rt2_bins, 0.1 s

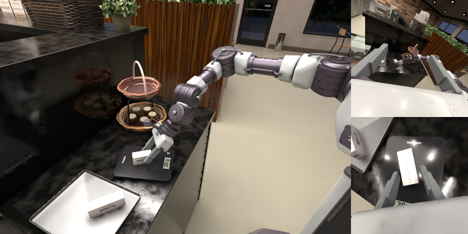R 621 -419 41, 62 -5 -78, -9 -100 0, 50. L 388 43 552, 48 -87 -7, -85 -49 18, 104. Camera 717 146 604, -30 -78 -55, -94 35 3

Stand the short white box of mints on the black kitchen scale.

0 125 128 135 127 125 128 131 128 128 128 128 128 128 0
